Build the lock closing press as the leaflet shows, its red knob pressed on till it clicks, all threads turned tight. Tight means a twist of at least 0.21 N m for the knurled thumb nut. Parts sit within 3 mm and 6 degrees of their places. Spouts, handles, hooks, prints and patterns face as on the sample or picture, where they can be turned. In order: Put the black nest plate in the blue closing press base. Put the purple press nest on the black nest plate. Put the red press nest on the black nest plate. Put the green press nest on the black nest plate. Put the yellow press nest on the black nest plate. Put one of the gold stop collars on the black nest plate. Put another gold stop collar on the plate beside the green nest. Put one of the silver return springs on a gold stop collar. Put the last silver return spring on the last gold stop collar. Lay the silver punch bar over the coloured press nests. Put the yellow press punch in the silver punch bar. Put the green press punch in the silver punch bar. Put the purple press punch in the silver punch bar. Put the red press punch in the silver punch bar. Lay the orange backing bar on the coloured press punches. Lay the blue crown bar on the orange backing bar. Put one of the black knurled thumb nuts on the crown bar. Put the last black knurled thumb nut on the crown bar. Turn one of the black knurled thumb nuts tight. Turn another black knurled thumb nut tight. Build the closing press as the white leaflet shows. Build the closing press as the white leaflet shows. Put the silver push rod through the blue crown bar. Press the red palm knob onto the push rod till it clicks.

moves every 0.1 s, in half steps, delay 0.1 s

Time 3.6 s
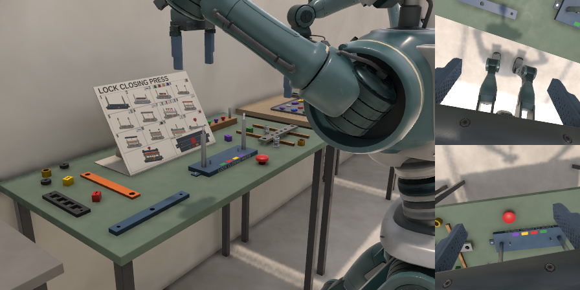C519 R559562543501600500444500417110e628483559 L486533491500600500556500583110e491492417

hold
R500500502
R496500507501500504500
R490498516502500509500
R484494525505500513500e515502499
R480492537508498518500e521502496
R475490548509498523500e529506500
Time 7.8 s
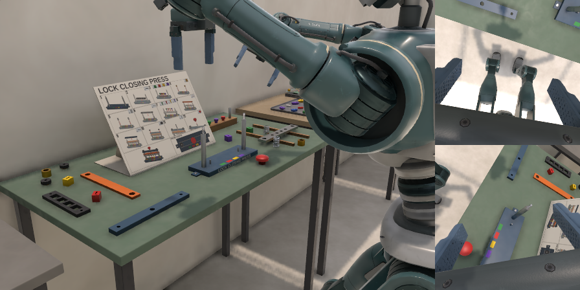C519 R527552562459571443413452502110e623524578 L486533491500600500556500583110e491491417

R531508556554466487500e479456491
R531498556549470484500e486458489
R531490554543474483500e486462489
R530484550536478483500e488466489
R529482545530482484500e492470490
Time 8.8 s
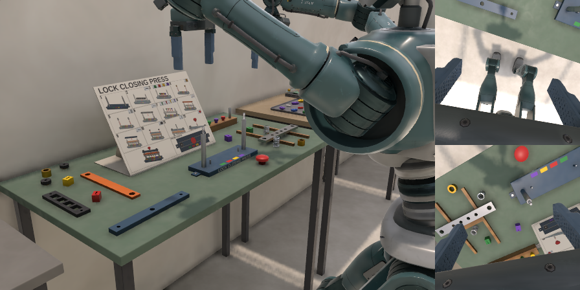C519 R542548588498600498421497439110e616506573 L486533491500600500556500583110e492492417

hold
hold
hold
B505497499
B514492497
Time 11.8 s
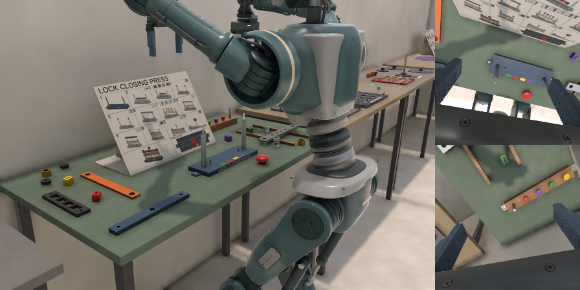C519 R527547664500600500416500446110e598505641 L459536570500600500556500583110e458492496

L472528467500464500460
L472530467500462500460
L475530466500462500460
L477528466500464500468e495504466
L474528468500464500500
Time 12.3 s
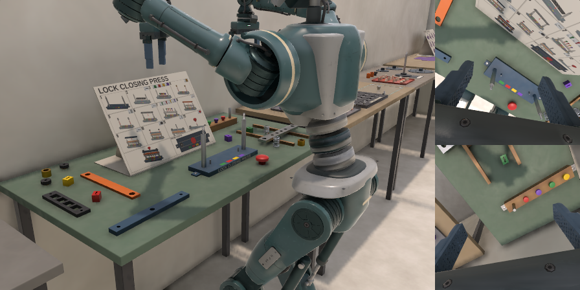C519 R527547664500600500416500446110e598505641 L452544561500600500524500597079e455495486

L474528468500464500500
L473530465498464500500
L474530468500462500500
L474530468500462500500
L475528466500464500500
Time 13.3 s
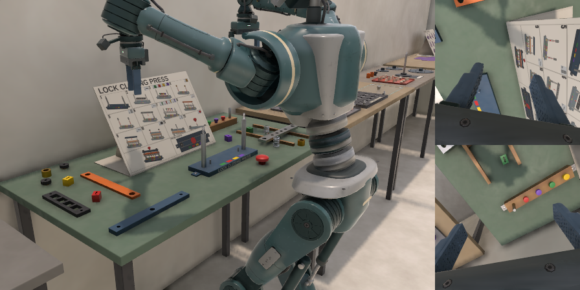C519 R527547664500600500416500446110e598505641 L437560542500600500454500589060e453501469

L474528468500464500500
L474530468500464500500
L472530467500464500500e495526474
L473530465498464500500e495528474
L475528466500464500500
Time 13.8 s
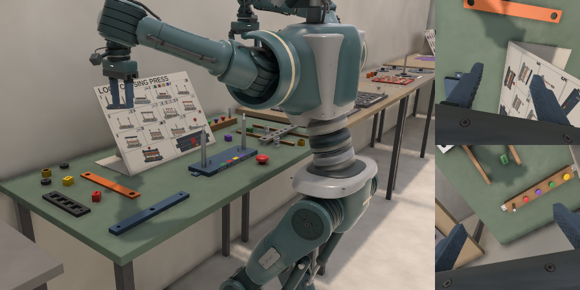C519 R527547664500600500416500446110e598505641 L430568533500600500426500567060e452507461

L474528468500464500500
L474528468500464500500e496532479
L474530468500462500500
L475530466500462500500
L475528466500464500500
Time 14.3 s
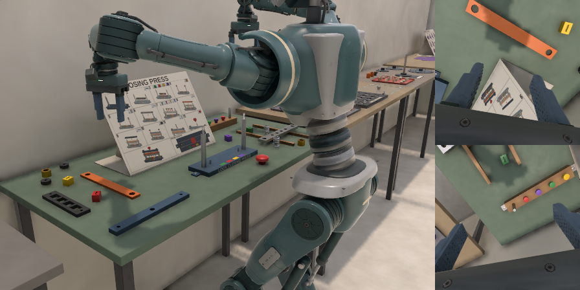C519 R527547664500600500416500446110e598505641 L423577523500600500407500536060e452514454

L474528468500464500500
L472530467500464500500e501524484
L472530467498464500500e501526484
L475528466500462500500
L475528466500462502500
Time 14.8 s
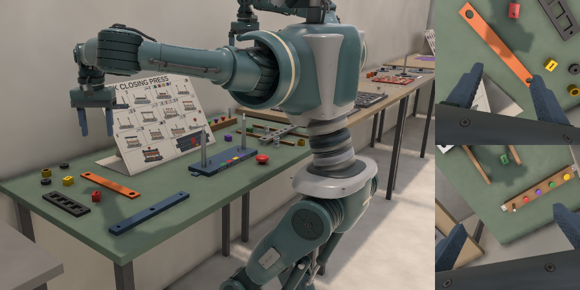C519 R527547664500600500416500446110e598505641 L415585514501600500400501501060e452520449

L474530468500464502500
L474530470500464500500
L475530466500464500500
L475528466500464500500
L474528468500464500500
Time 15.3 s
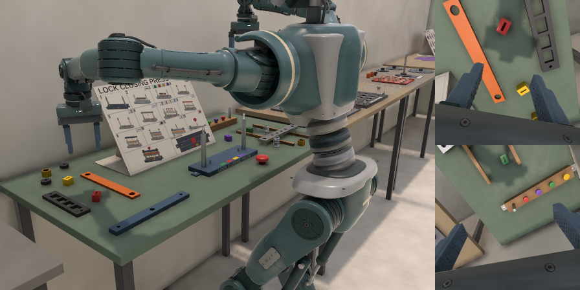C519 R527547664500600500416500446110e598505641 L408593505500600500406500466060e453524446

L474530468500462500500
L472530467500462500500
L475532466500464500500
L474536468500464500500
L476538468498466500500
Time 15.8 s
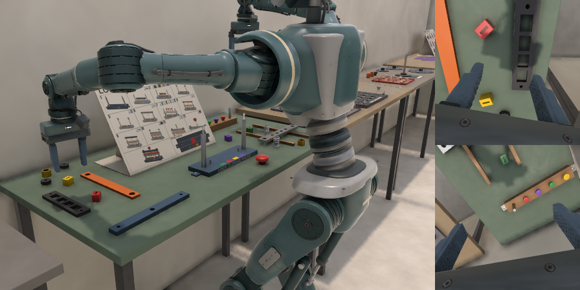C519 R527547664500600500416500446110e598505641 L401602495500600500424501435060e454527444

L483540476500476502500
L489536483500484502500
L496522491
L498506500500498500500
hold
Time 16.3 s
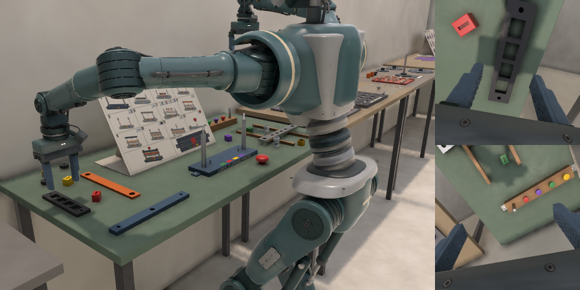C519 R527547664500600500416500446110e598505641 L398610490500600500436500423060e453530445

hold
L500524500
L500546500
L498552498
L498546500
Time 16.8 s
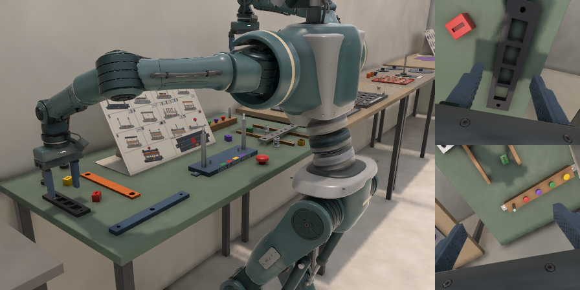C519 R527547664500600500416500446110e598505641 L398616490500600500436500423060e452532447

L500540500
L500532500
L500518500
hold
hold
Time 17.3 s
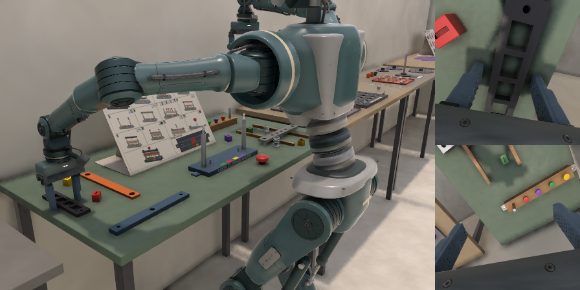C519 R527547664500600500416500446110e598505641 L397625490500600500436500423060e451535450

L500500500500500500460
L500500500500500500460
L500500500500500500460
L500500500500500500460
L500500500500500500460
L500500500500500500490
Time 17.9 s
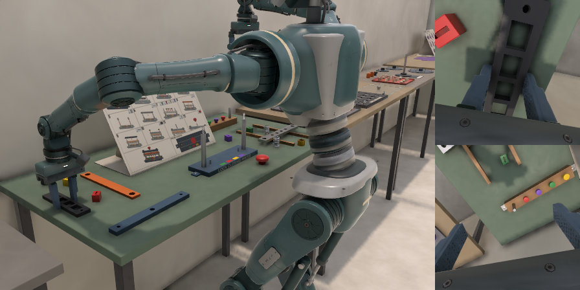C519 R527547664500600500416500446110e598505641 L397625490500600500436500423039e451535450

L500500500500500500490
L500500500500500500490
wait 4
L505476507500502500500
L511452515500506500500
L524440532500514500500
L536436549500522500500
L544432561500526500500
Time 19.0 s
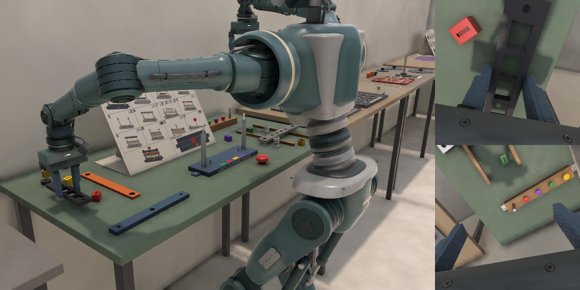C519 R527547664500600500416500446110e598505641 L400616494500600500432500427039e452532447

L547430566500528500500
L551430568500530500500
L555432569500530498500e493470521
L560440570500532498500
L566448572500534500500
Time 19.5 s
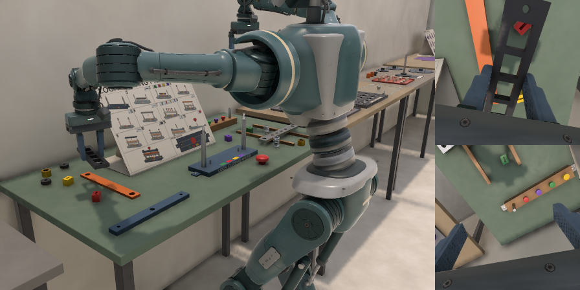C519 R527547664500600500416500446110e598505641 L414597512500600500415500448039e452526449

L575460570500534500500
L579470570500536498500
L583482569500538498500e490476547
L588492566500538500500
L588496564500538500500
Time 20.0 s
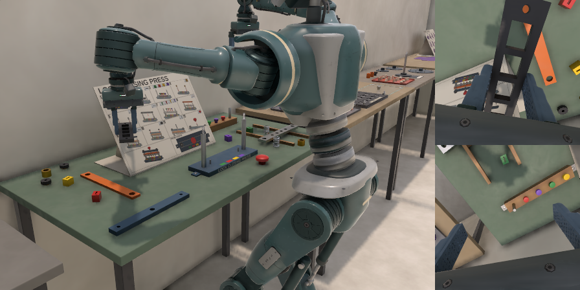C519 R527548664500600500416500446110e598505641 L435587532500600500402500480039e449519459

L588498564500538498500
L590500565500536498500
L590500565500536500500e496486577
L590500565502538500500e502482584
L588500564502538498500
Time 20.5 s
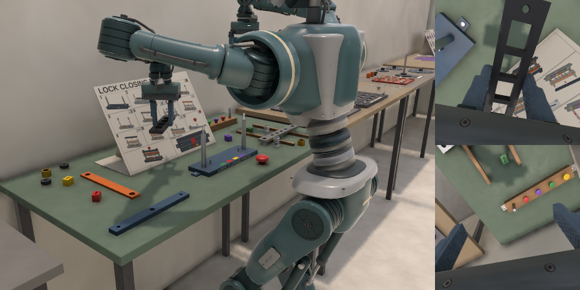C519 R527547664500600500416500446110e598505641 L460587550500600500401500516039e447515478

L588500564500538498500
L589502562500538500500
L591508561500536500500
L591520553500534500500e528506590
L585544533500528500500e526516577
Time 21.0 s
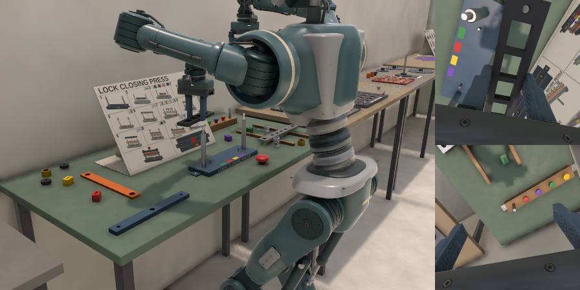C519 R527547664500600500416500446110e598505641 L485587568500600500414500550039e450514504

L577564513502520498500e523524562
L559582490502510498500e515536544
L540590478
L525578479
L513556488500500500500
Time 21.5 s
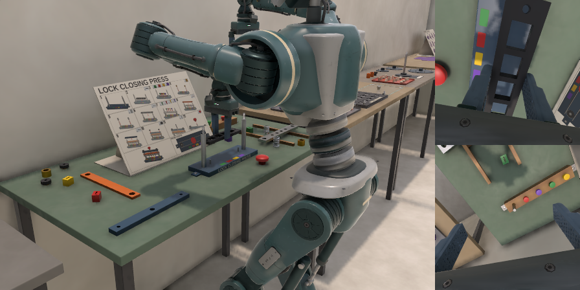C519 R527547664500600500416500446110e598505641 L504606570500600500423500564039e455522520

L505530495
hold
hold
hold
hold
L500510498
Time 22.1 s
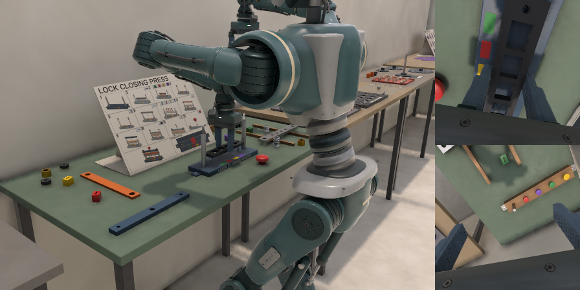C519 R527547664500600500416500446110e598505641 L506614569500600500423500564039e456527522

L500522498498502500500
L500524498
L500518500
L500516500
L500516500
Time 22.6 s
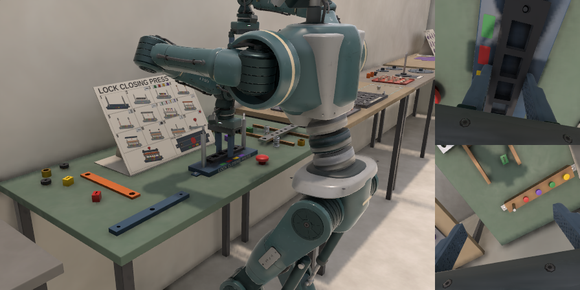C519 R527547664500600500416500446110e598505641 L506619568500600499423500564039e456530522

L500510500
hold
L498500500
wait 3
L500500500500500500510
L500500500500500500508
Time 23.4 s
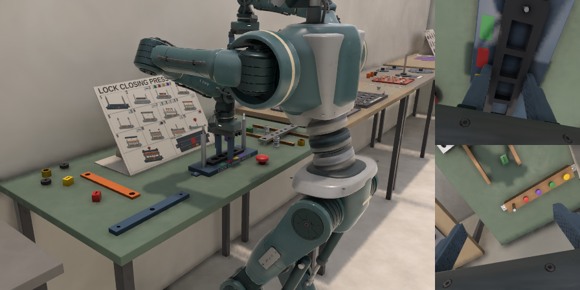C519 R527547664500600500416500446110e598505641 L506621568500600500423501564039e456531523

hold
L500500500
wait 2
R495518487 L496476499
R488540471500500500460 L490452498500498500493
R482560459500500500460 L469444491500492500500
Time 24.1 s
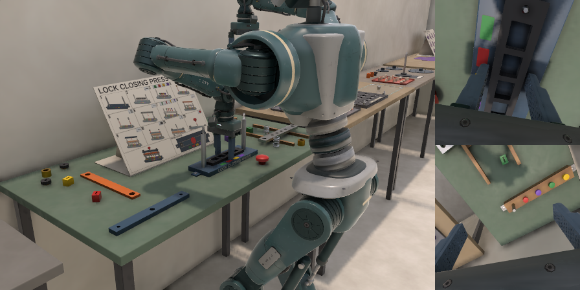C519 R526549663500600500416500446110e598506641 L505619568500600500423501564047e456530522

R478572450500500500460 L447444482500488500500
R475578445500500500460 L429442476500484500500
R473580443500500500460e483514504 L418442474500482502500e476458423
R475580443500498500460e477512503 L413446469500482502500e479464418
R475580443500498500467e472516504 L410452460498480500500e481474410
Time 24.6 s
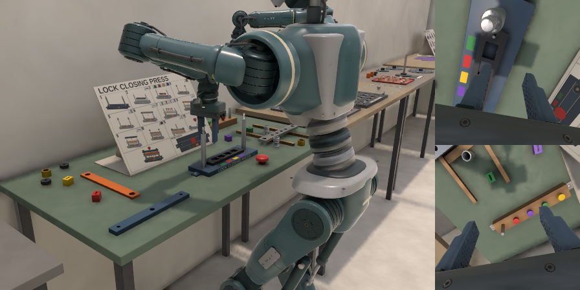C519 R521569649500600500416500446073e596511643 L490603563500600500416500554040e450519506

R475580443e466518505 L410464452498480500500
R475580443 L412478444500480500500
R475578445 L416492435500480500500
R475580445 L419502429500480502500
R479580448 L422512426500480502500
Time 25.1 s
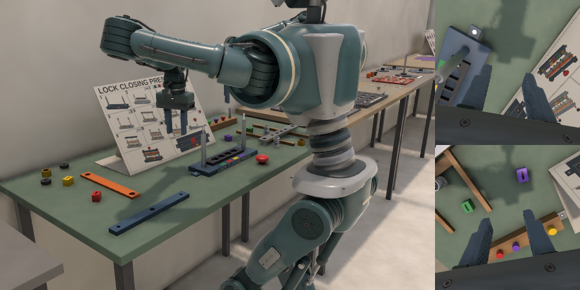C519 R514591634500600500416500445040e586516644 L465594549501600500407500537040e446517479

R482578453 L427518423500480500500
R489564467e464522496 L429520421500482500500e516520417
R496546481 L427520423498482500500e518518426
R499524494 L426518425498482502500e521520433
L427520423500482502500e524520438
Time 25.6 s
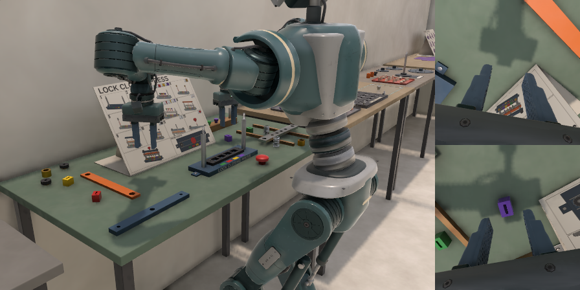C519 R510610623500600500417500445040e575523644 L444599527501600500402501519040e450523455

R500500500 L427520423500480500500e525526440
L427520423500480500500e524530448
L429524423500482500500
L434528428500484502500
L452534449500488502500
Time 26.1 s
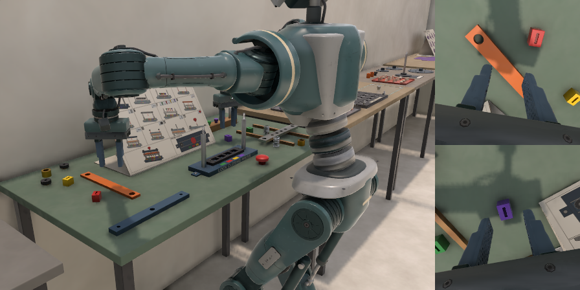C519 R510611623500600500416500445040e575523644 L424604505501600500400501501040e456530440

L471534471498492500500
L486520489
L497506497
hold
hold
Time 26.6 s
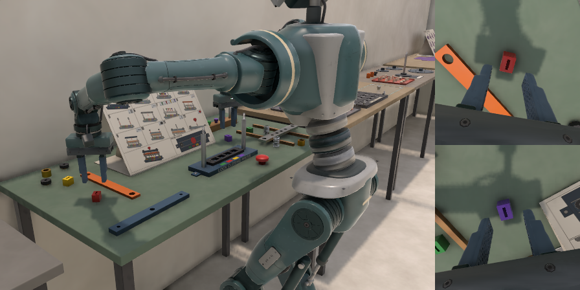C519 R510611623500600500416500445040e575523644 L416611497501600500400501495040e457532439

R502518500500498500500
R504536501500496498500
R505540503
R504536501500498500500
R502530500
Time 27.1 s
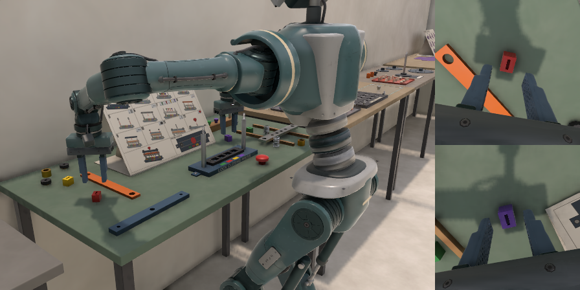C519 R511618623501600500418501443040e573526644 L416611497500600500400500495040e457532438

R500526500
R500516500
hold
hold
R500498500500500500460
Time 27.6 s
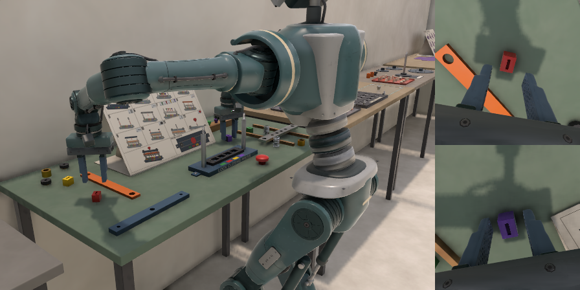C519 R511623623501600500418501443040e572530644 L416611497500600500400500495040e457532438

hold
R500500500
hold
hold
hold
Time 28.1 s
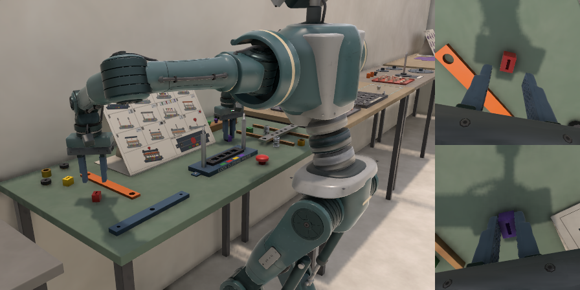C519 R511623623501600500418501443019e572529644 L416611497500600500400500495040e457532438

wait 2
R499480494500506500500
R501460484500514500500
R502454472500524500500
R502458462500532500500e495470495
R501462457500536500500
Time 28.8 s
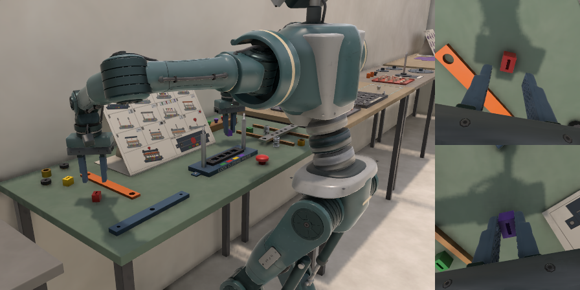C519 R511615618500600500411500455019e574526644 L416611497500600500400500495040e457532439

R502466455500538500500
R502470455500538500500
R502472455500538500500
R502478453498538500500
R502482453498538500500
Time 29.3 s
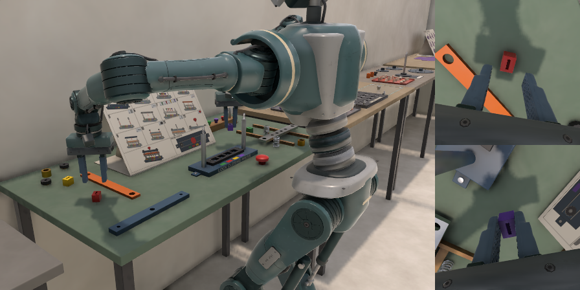C519 R512606606500600501401500490019e571520642 L416611497500600500400500495040e457532439

R502486453500538500500
R502492451500538500500e474484486
R503498449498538500500
R501502449498538500500
R500510451500538500500
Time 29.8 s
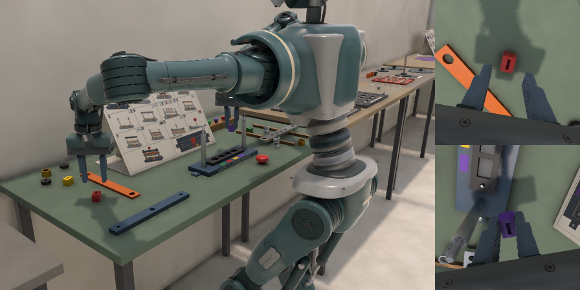C519 R513603592500600500404500526019e564516638 L416611497500600500400500495040e457532439

R503516449500538500500
R503522447500538500500
R502528451500536500500
R502532464498528500500
R501534478498518500500
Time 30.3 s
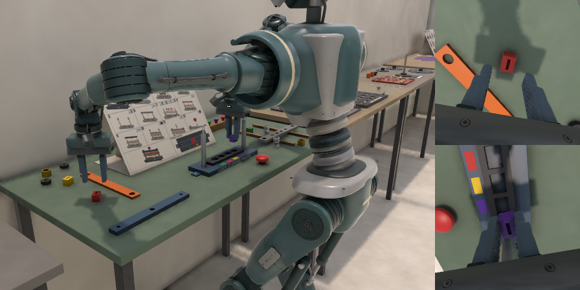C519 R513609579500600500418500557019e553518633 L416611497500600500400500495040e457532438

R500522490
hold
hold
R500512500500502502500 L500518500
R498524502 L500536502502500502500
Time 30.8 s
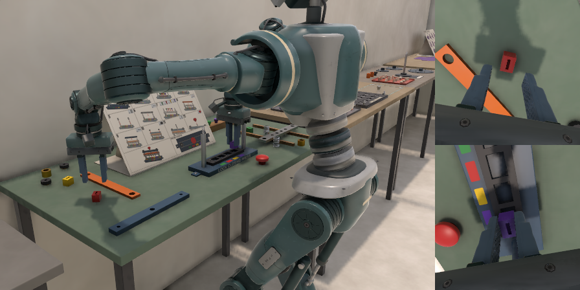C519 R513613577500600500422500562019e550522632 L416611497500600500400500495040e457532438

R498526502 L500540502
R500520500 L500534500
R502512500 L500530500
L500526500
R500500500 L500516500
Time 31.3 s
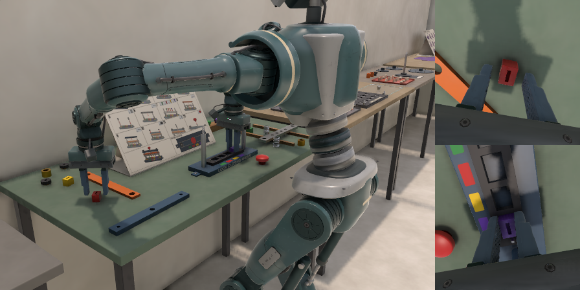C519 R513618577500600500422500563019e549525631 L416621497499600500400499495040e455534441

hold
hold
L500498500500500500460
hold
L500500500
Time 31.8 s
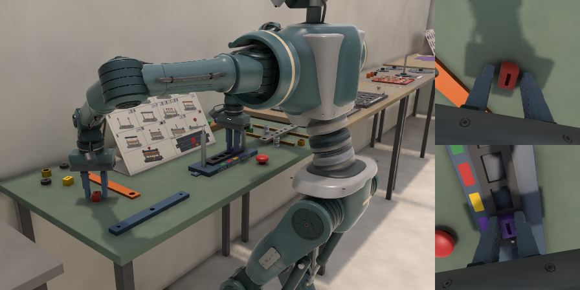C519 R513618577500600500422500563019e549525632 L416622497499600500400499495030e455534441

hold
hold
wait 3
R500500500500500500510
R500500500500500500508
hold
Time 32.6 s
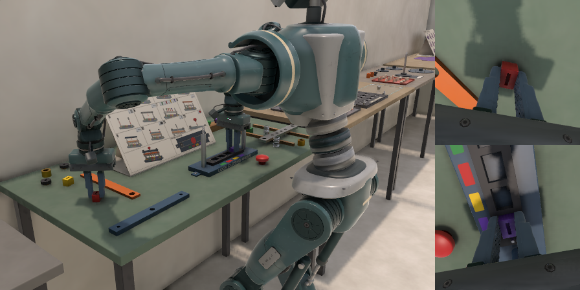C519 R513618577500600500422500563022e549525632 L416622497499600500400499495019e455534441

hold
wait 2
R498478502e502480498 L508482508500502500500
R495454503500496502513 L520464521500506500500
R483442513497486503500 L536462541500510500500
R472442525495476503500 L553470557500514500500
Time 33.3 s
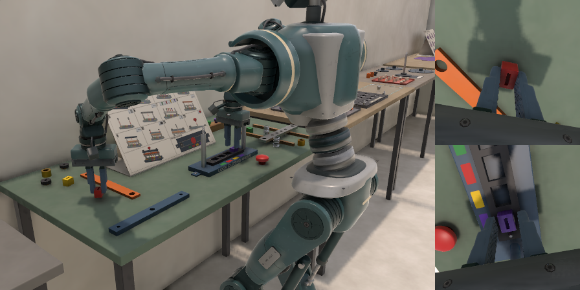C519 R513613577499600500421500562028e550521632 L418618500499600500400499497019e455533441

R470448536496468501500 L565476569500518500500
R478460542495464503500 L572476575500520500500
R493474552493464503500 L575478578500520500500
R506486559493464503500 L575478580500520498500
R515494563493464503500 L575478578500520498500
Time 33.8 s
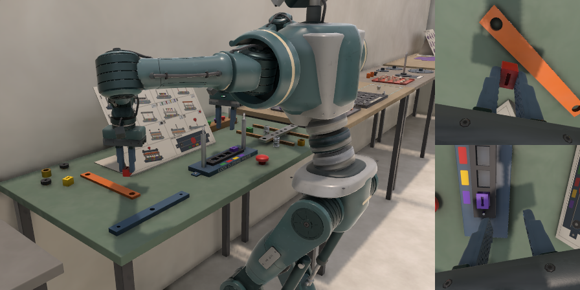C519 R507601587498600494407500536040e560517637 L436611519499600500401499514019e451531449

R520500568494464501500 L575476578500520500500
R527504571496464501500 L573476577500520500500e481482580
R532506570496462501500e558510517 L573478577500520498500e484480584
R532508570494462499500e554510514 L576480576500522498500e489484588
R531508572494464499500e549514511 L580484573500522500500e493490590
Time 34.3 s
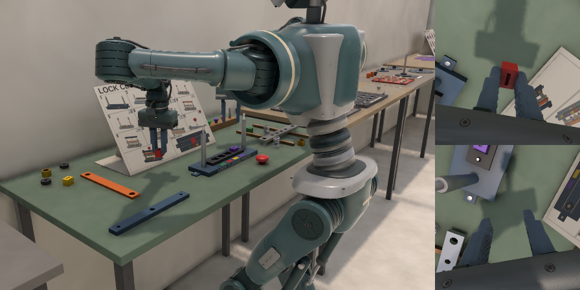C519 R513601606500599487400500502040e577521644 L457605541499600500405499533019e445527469

R533510573494464499500e547516510 L586490568502520500500e501494590
R533508573494462499500e540512507 L591498561502520498500e507496592
R534508571494462499500 L595506551500522498500
R533508573496464499500 L597514542500522500500
R533508573496464499500 L599524534500520500500
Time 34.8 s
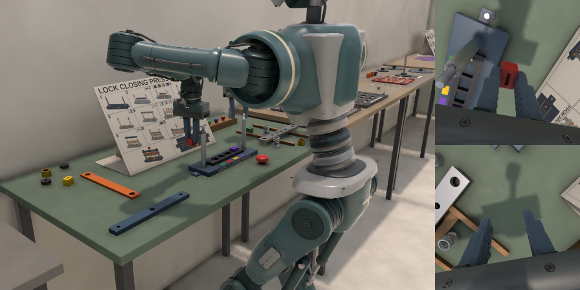C519 R522603626507598481405500468040e589525646 L482603559500600501414500552019e446525496

R533508573495464497500 L593532526500518498500
R534514571495464495500 L568538519500514498500
R530520568497466497500 L539538510502508500500
R523526552498474498500 L517522506
R516530532498484498500e490504500 L504506501
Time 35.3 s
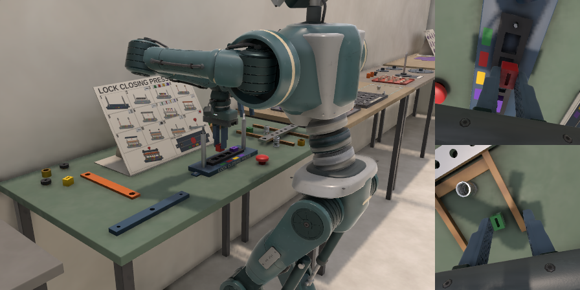C519 R531607646515597480421500438040e593529647 L503612565500600501423499564019e452531515

R505520513500492500500e492502500
L498500500
hold
hold
R500518500 L500510500500502498500
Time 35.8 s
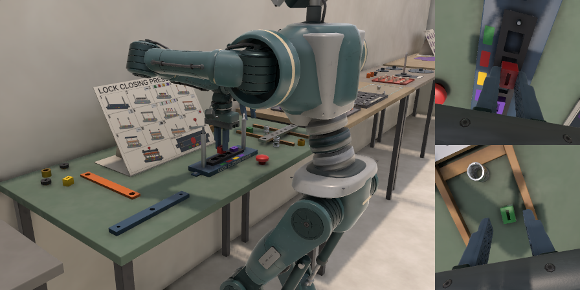C519 R533611651518597481426500432040e592530647 L503613565500600501423499564019e452532515

R500536500 L500518498
R500540500500500498500 L498518500
R500534500 L498516500
R500528500 L500514500
R500524500 L502512500
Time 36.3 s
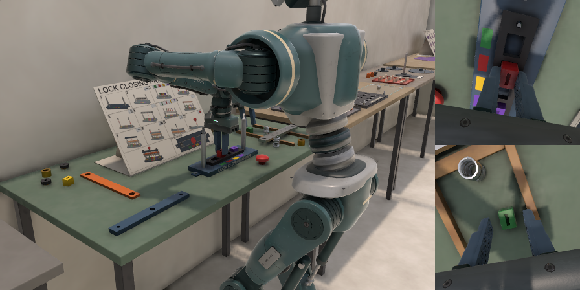C519 R533619651518596481426501432040e590534647 L503617565501600501423500564019e452534515

R500514500 L500508500e501498504
R500506500
hold
R500500500500502500460
hold
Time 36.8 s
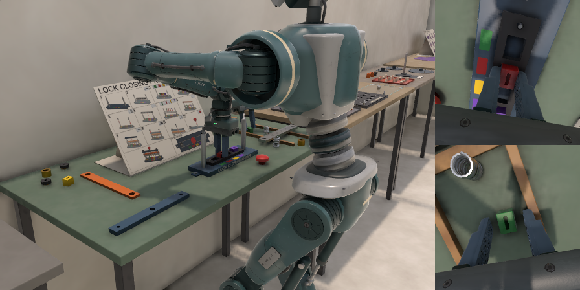C519 R533622650518596481426501432040e589535647 L503618565501600502423500564019e452535516

hold
hold
hold
R500500500
hold
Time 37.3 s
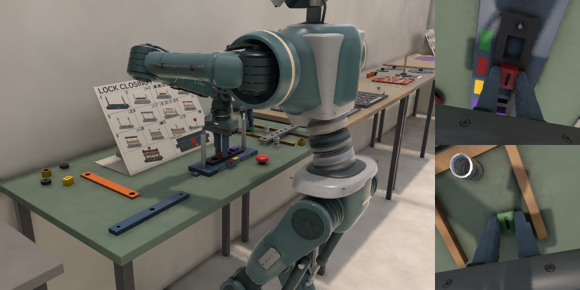C519 R533622650518596481426501433019e589536647 L503618565501600502423500564019e452535516

hold
L500500500500500500510
L500500500500500500508
hold
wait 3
R496482491500504500500 L500478498
